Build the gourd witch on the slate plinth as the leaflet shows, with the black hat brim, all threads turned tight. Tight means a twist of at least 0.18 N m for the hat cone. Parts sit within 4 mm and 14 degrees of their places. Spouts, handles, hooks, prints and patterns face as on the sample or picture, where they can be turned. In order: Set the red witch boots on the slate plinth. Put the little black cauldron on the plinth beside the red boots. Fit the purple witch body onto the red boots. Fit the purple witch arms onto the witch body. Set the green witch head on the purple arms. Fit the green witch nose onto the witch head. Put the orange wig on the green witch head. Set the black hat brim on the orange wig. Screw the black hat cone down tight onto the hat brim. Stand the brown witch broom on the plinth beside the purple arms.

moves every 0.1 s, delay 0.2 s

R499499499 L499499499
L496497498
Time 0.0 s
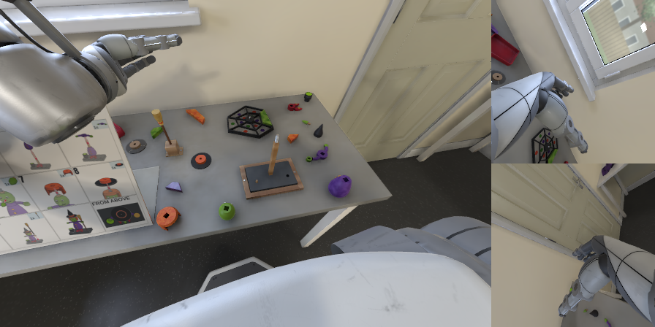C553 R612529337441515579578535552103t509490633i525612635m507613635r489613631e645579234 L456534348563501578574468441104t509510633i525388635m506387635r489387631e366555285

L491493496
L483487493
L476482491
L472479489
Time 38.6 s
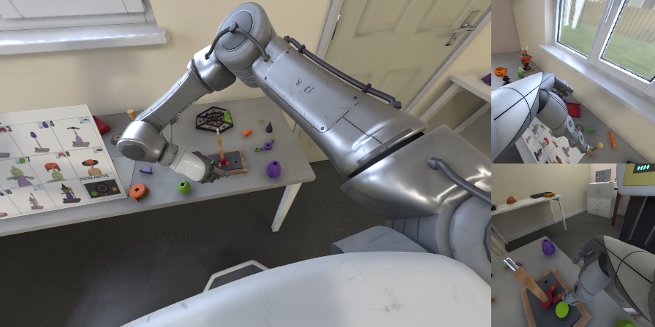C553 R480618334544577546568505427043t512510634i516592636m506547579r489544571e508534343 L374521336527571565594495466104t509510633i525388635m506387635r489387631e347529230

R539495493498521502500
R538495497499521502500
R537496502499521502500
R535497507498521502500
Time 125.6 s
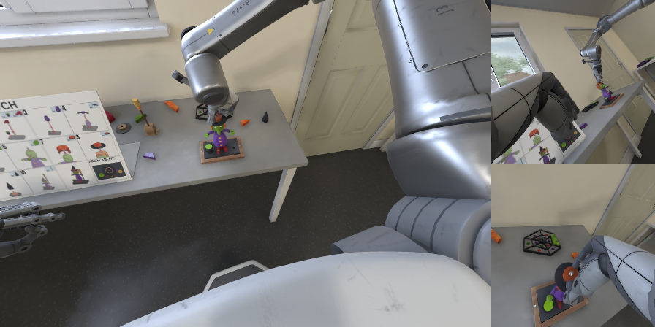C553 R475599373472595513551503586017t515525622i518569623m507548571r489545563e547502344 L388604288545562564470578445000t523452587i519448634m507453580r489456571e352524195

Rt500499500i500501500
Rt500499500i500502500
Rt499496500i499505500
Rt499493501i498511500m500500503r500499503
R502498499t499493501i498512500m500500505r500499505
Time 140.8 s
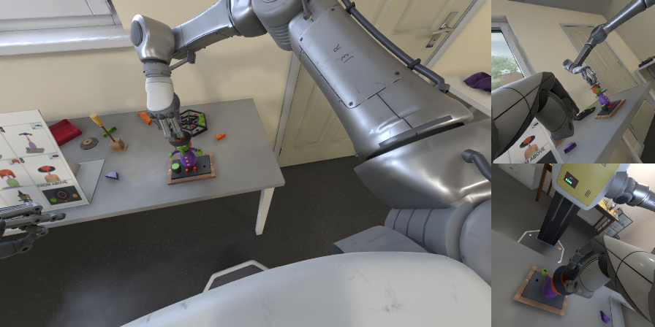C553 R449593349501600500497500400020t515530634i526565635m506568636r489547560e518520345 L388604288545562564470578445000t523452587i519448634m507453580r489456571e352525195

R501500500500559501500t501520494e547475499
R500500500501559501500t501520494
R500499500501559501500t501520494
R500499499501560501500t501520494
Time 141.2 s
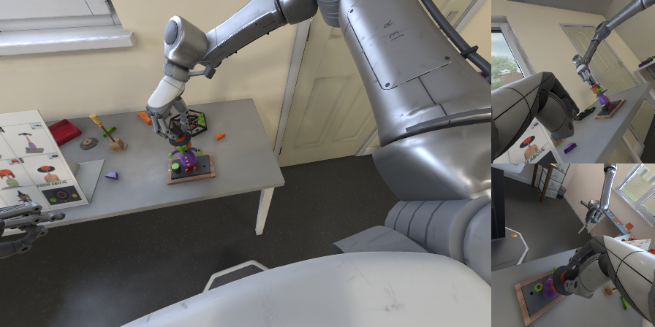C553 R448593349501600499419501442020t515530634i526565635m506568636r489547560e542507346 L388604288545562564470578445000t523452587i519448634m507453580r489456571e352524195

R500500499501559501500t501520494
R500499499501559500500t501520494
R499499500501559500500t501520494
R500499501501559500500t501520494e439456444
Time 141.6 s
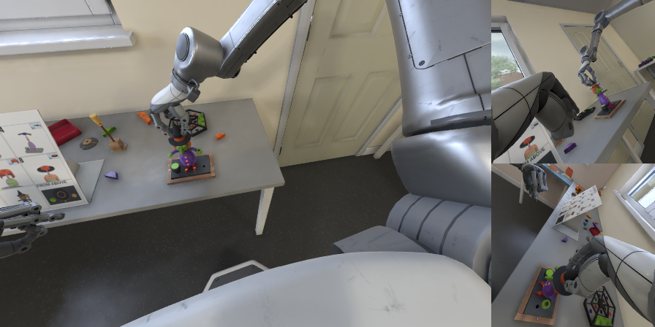C553 R447593349500600498402501521020t515529634i526565635m506568636r489547560e539488334 L388604288545562564470578445000t523452587i519448634m507453580r489456571e352524195

R501499502502558500500t501520494e440470447
R504500503502558499500t501521494i498493498e442482451
R503499502502557498500t501521494e448494461
R502499501501556498500t501521494e460507480
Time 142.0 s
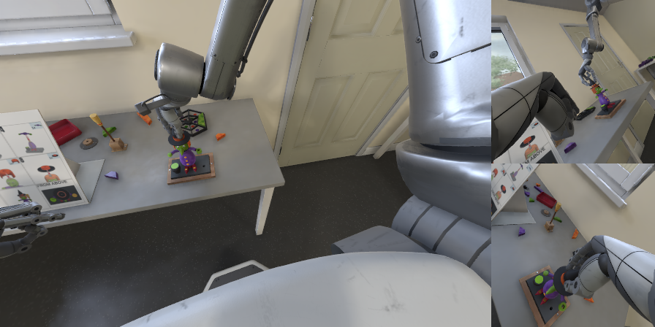C553 R446593350498600498449501586020t515529634i526564635m506568636r489547560e516474315 L388604288545562564470578445000t523452587i519448634m507453580r489456571e352524195

R503500500501556498500t501520494e465516491
R504500500501557498500t501520494e470524503
R504501498500558498500t501520494e475533516
R503501498499559499500t501520494e480539524
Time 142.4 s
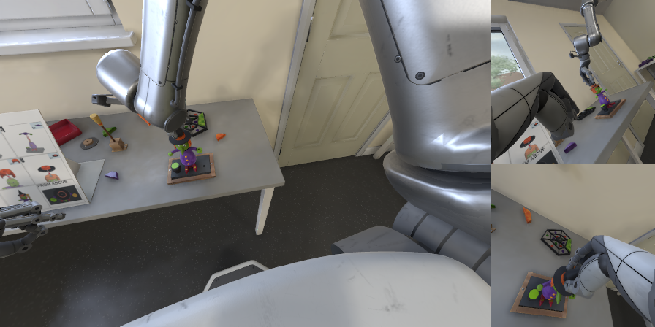C553 R447592351499600500525500597020t515529634i525565635m506568636r489547560e503479310 L388604288545562564470578445000t523452587i519448634m507453580r489456571e352524196

R503500498499555499500t501520494e481539521
R503500498500544498500t500520494
R502500498500530499500t500521494
R501500499500515499500t500521494
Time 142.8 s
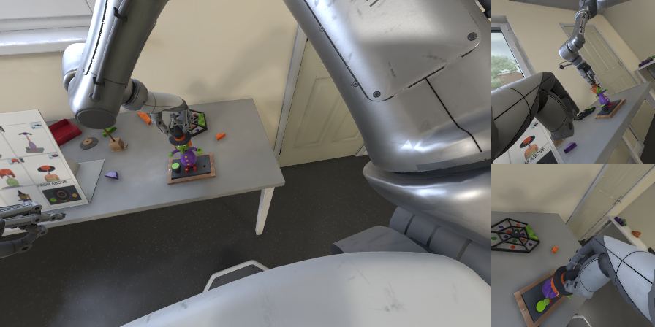C553 R448593351500600500584500554020t515529634i525564635m506568636r489547560e497491317 L388604288545562564470578445000t523452587i519448634m507453580r489456571e352524196

Rt500520494
Rt500520494
Rt500520494
Rt500512497i499496499m500493498
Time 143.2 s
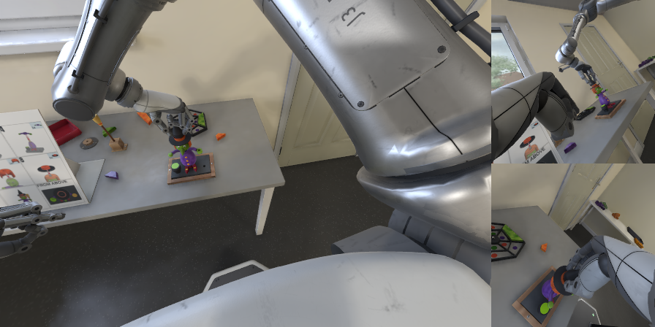C553 R448593351501600500591499542020t515529634i525564635m506568636r489547560e495494317 L388604288545562564470578445000t523452587i519448634m507453580r489456571e352524196

Rt500502500i500499500m500499500
Rt500499500i500501500m500501500
R502500500500500501500
Rt500500499i500501500m500501500
Rt500500499i500501500m500501500
R501499499500497500500t500497500i500504500m500504500
R501499499500488500500t499493500i500511500m500509499r500498504
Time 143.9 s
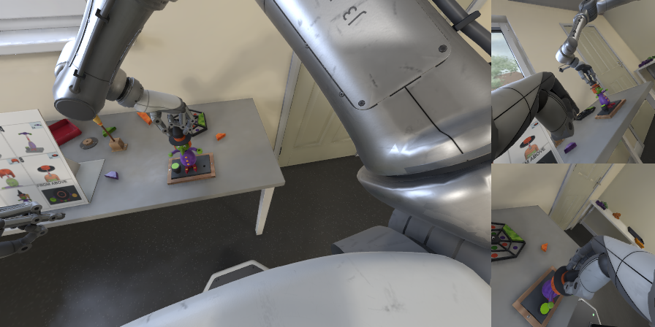C553 R448593351500600500591500542025t515526634i525566635m506570636r489547560e495494318 L388604288545562564470578445000t523452587i519448634m507453580r489456571e352524196

R501499499500475500500t499494500m500507499r500499505
R501498499500459500500t500498500r500499506
R500498499500448501500t500502500m501501500r500499506
R500499498500443501500t500503500r500499505e534480509
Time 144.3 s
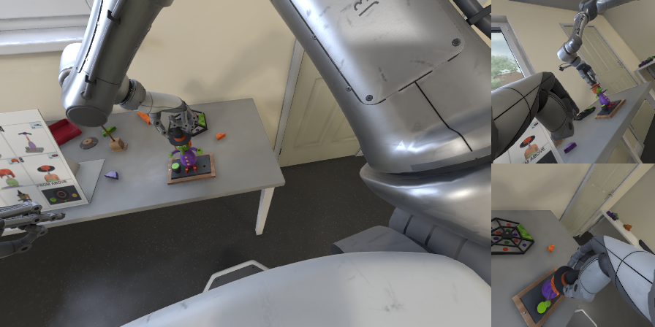C553 R448593351501600500572500569040t514521634i526577635m506577635r489546565e500490318 L388604288545562564470578445000t523452587i519448634m507453580r489456571e352524196

R501499498500441501500r500498504
R501499497500441501500
R502500497499441501500e552501528
R502500497499441501500
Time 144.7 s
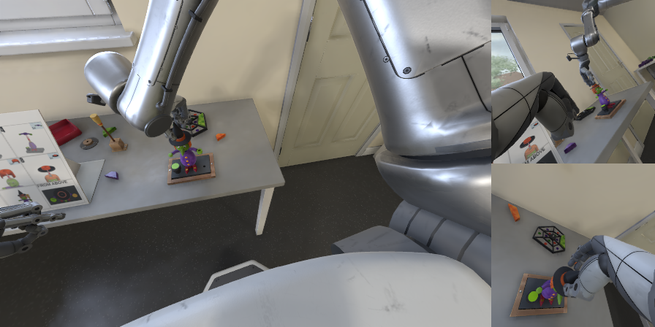C553 R447593351501600500499500600037t514523634i526577635m507578635r489543571e515483323 L388604288545562564470578445000t523452587i519448634m507453580r489456571e352524195

R502500498499441501500e556515530
R503500498499441501500
R503500499499441501500
R503499500499441502500
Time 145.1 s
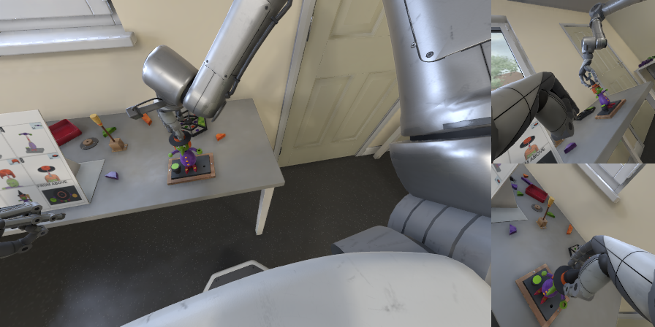C553 R447593349502600500433501574037t514523634i526577635m507578635r489543571e531486332 L388604288545562564470578445000t523452587i519448634m507453580r489456571e352524195

R502499500499441502500
R502498500499442502500e478497495
R502498500499442501500e472509502
R503499501499441500500e479529515
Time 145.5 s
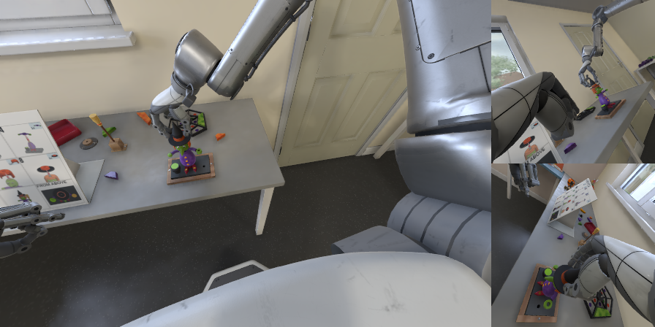C553 R447593349500600500400500491037t514523634i526577635m507578635r489543571e537487334 L388604288545562564470578445000t523452587i519448634m507453580r489456571e352524195

R504500502499441500500e484546525
R505501503499442499500e482555526
R504500503499442499500e473555520
R503500502500442499500e459547509
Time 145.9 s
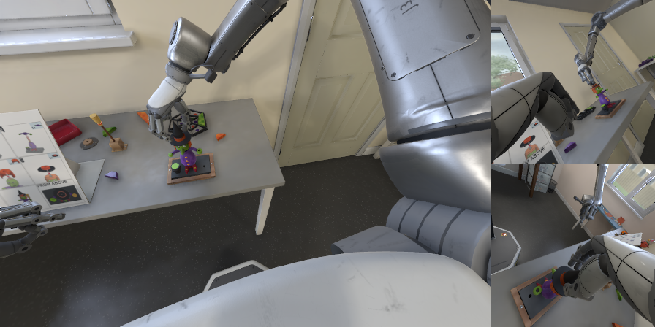C553 R448593349499600500440500420037t514523634i526577635m507578635r489543571e531502341 L388604288545562564470578445000t523452587i519448634m507453580r489456571e352524195

R501500501500441499500
R501500500500441499500
R500500501500441499500
R500499501500442499500e452510478
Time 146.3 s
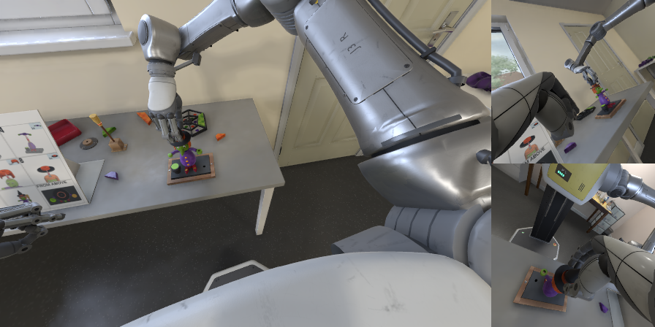C553 R449593350499600500518500402037t514523634i526577635m507578635r489543571e515516342 L388604288545562564470578445000t523452587i519448634m507453580r489456571e352524195

R500499500500442499500
R500498500500441499500
R499498500501441500500
R499499500501441500500e484477478
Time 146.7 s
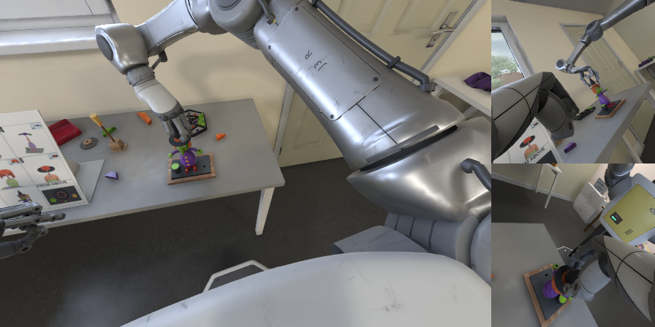C553 R449594350500600499585500447037t514523634i526577635m507578635r489543571e500516334 L388604288545562564470578445000t523452587i519448634m507453580r489456571e352524195

R499499500501441500500
R499499499501441500500
R499498499500441500500
R499499499500442500500e514469491
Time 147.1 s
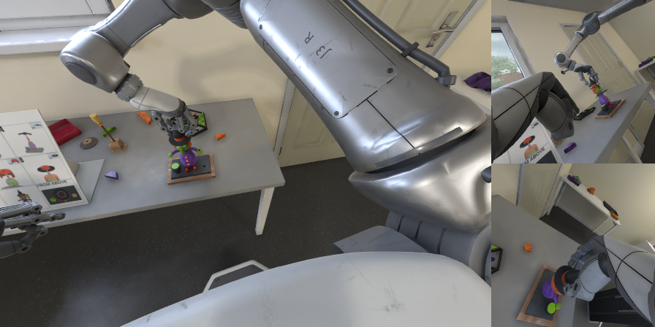C553 R448593351500600499599500516037t514523634i526577635m507578635r489543571e497508328 L388604288545562564470578445000t523452587i519448634m507453580r489456571e352524196

R499498499500441501500
R500498498501441501500
R500499497501446501500
R500499498500457501500
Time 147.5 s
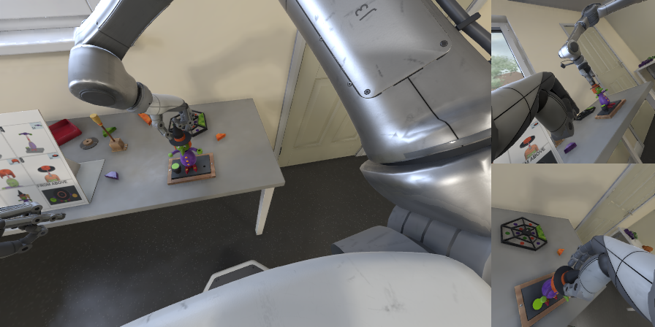C553 R448594351500600499546500589037t514523634i526577635m507578635r489543571e507493326 L388604288545562564470578445000t523452587i519448634m507453580r489456571e352524195

R500499498500470500500
R501499499500485500500
hold
hold
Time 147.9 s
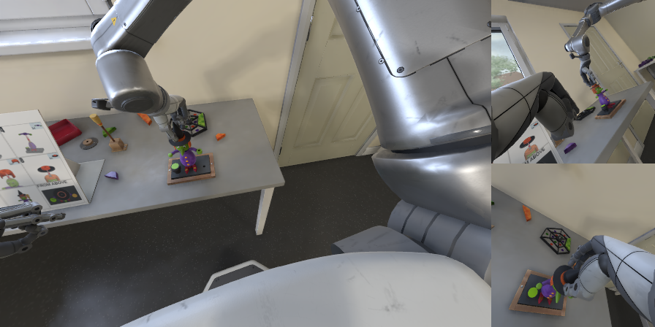C553 R447593350501600500503500600037t514523634i526577635m507578635r489543571e514489328 L388604288545562564470578445000t523452587i519448634m507453580r489456571e352524195

R501499499
Rt500501500i500498500m500497500
Rt501504501i500495500m500495500
Rm500495500
Rt501504500i500495500m500495500
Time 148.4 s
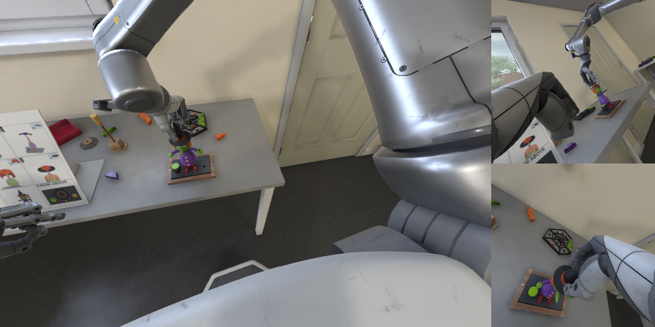C553 R447593350501600500501500600037t514524634i525577635m507577635r489543571e515489328 L388604288545562564470578445000t523452587i519448634m507453580r489456571e352524195

Rt501505500i500495500m500495500
Rt500500499i500495500m500495500
Ri500495500m500495500
Ri500495500m499500500
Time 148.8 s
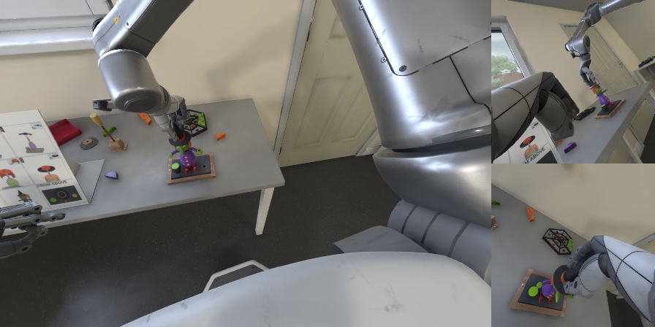C553 R447593350501600500502500600026t515527634i526570635m507570635r489543571e515489328 L388604288545562564470578445000t523452587i519448634m507453580r489456571e352524195

R501499500500504501500i500495500m500501500
R501499499500512501500i500499499m500498499e488502495
R502499499500525500500t501509499i499497499m500494499r500500499
R502499500500541499500t501511498i499497498m500494498r500500497
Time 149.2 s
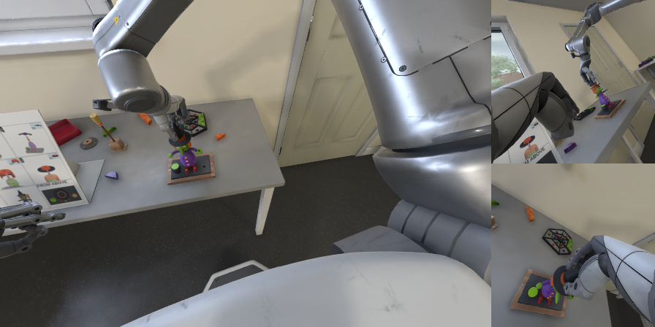C553 R447593350500600500505500600025t514525634i526565636m507569636r489543571e514489327 L388604288545562564470578445000t523452587i519448634m507453580r489456571e352524195

R502500500500553499500t501511498i499496499m500494498
R502500500500557500500t501512497i499495498m500493497r500500497
R502500500500559500500t501514497i499494498m499492497r500500497e472530500
R502500500500559500500t501516496i499493497m499491496r500500497
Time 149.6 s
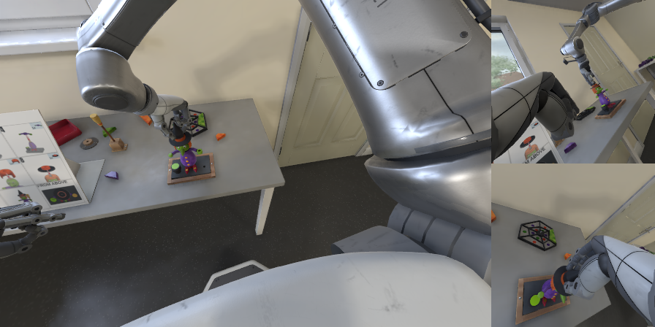C553 R448593351500600500552500585022t515527634i525565635m507567636r489543569e505494326 L388604288545562564470578445000t523452587i519448634m507453580r489456571e352524195

R502499499500558500500t501518496i499492498m499490496r500500497
R502500499500558500500t501518495r500501497
R502500499500559500500t501518495m500489495r500501497
R502500499500559500500t501517495i498492497e505530517
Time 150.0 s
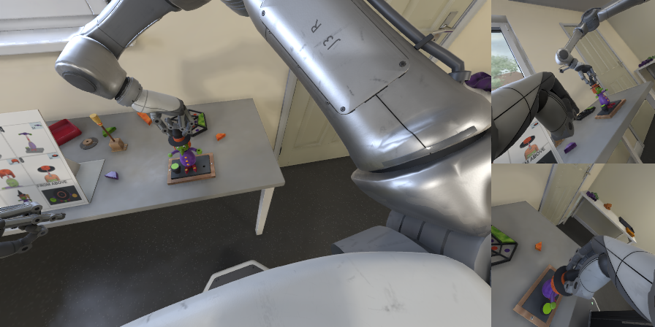C553 R448593350500600500600500509021t515529634i526564635m506567636r489543564e497509329 L388604288545562564470578445000t523452587i519448634m507453580r489456571e352524195

R502500499500559500500t501517496r500501498
R501500499500558501500t501517496i498491497
R501500499500559501500t501517495r500501499
R502500499499559501500t500517495r500502499e538499521
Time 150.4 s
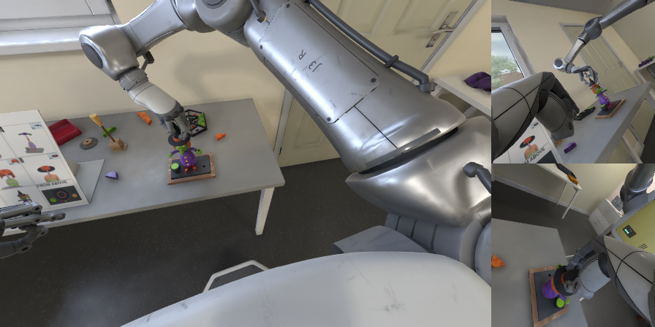C553 R448593350501600500574500433021t515529634i526564635m507568635r489545561e502518336 L388604288545562564470578445000t523452587i519448634m507453580r489456571e352524195

R501500499499559501500t500517495
R500500499500559501500t500516495
R500500500500560501500t500517495
R501500500500560501500t500517495e551477506
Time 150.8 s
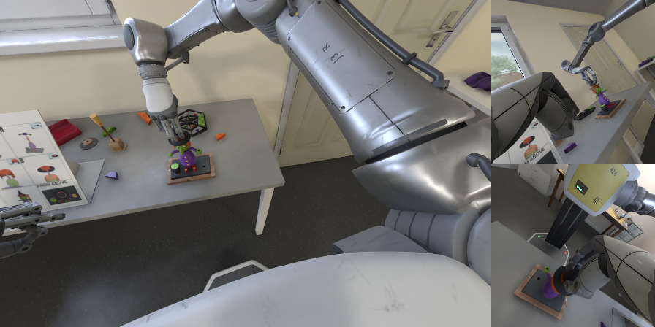C553 R448594349501600500512500401021t515529634i526564635m507568635r489547560e514516342 L388604288545562564470578445000t523452587i519448634m507453580r489456571e352524195

R501500500500559501500t500517495i498492497
R501500500501559501500t500517495
R501500500501559501500t500517495
R501500500501559501500t500518496
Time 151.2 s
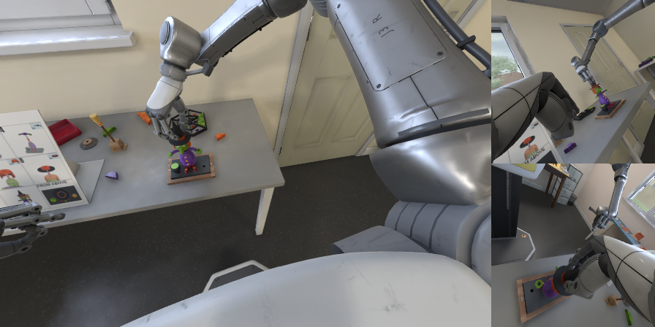C553 R448593349502600499435501424021t515528634i526564635m507567635r489547560e533506344 L388604288545562564470578445000t523452587i519448634m507453580r489456571e352524195

R501500501501559501500t500518496
R500499501501559501500t500518495
R500499500501559500500t500518495
R501499500502559500500t500518495m499490496e452463458
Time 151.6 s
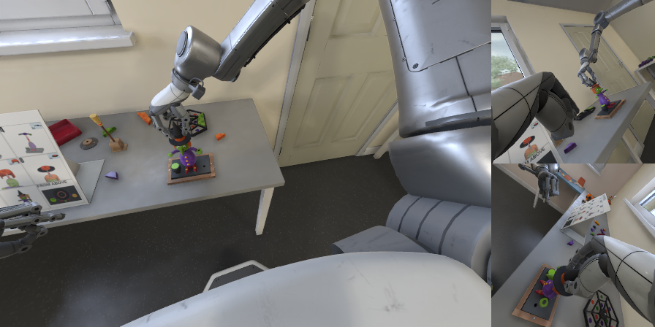C553 R447594349501600498400501507021t515528634i525564635m507567635r489547560e539489336 L388604288545562564470578445000t523452587i519448634m507453580r489456571e352524195

R501499502502559500500t500518495i499493498e450474460
R502499502502559499500t500518495e454488470
R503499502502559498500t500518495e459500481
R504500501501559498500t500518495
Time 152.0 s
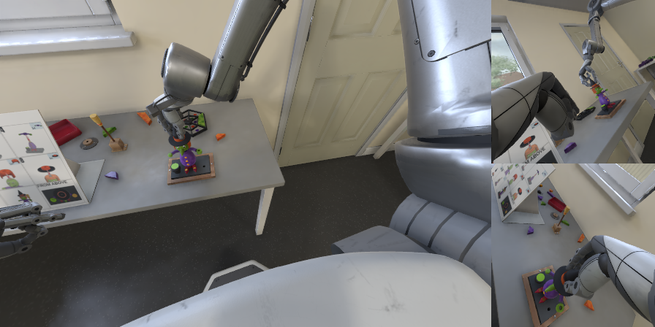C553 R446593350499600498438501578021t515528634i525563635m507567635r489547560e522478321 L388604288545562564470578445000t523452587i519448634m507453580r489456571e352524196

R504500500501559498500t500518495
R503500499501559498500t500519495
R502500498501559498500t500519495e462526496
R502500498500559499500t500518495e474536514
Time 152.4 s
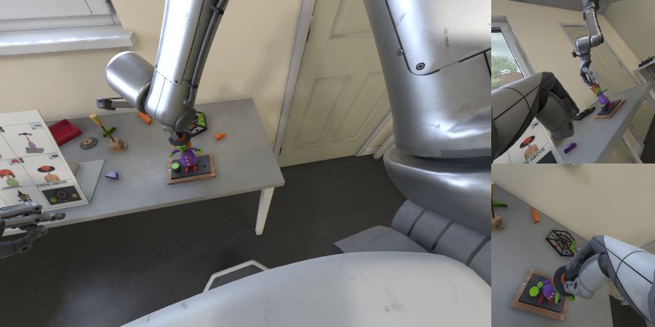C553 R447594351499600499516501599021t515528634i526563635m507567635r489547560e504480313 L388604288545562564470578445000t523452587i519448634m507453580r489456571e352524195

R503500499500554499500t500518495e480538519
R503500498500544498500t500518495
R501499498500530498500t500518495
R501499498499515499500t500518495
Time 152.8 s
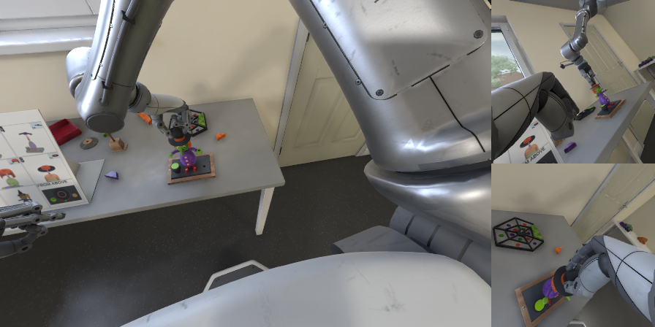C553 R448594351499600500581501559020t515528634i526563635m507567635r489547560e497492317 L388604288545562564470578445000t523452587i519448634m507453580r489456571e352524195

R501500499500505500500t500518495
Rt499518495
R501499499500500500500t499516496i499494498m500490496
Rt499510498i499497499m500494498
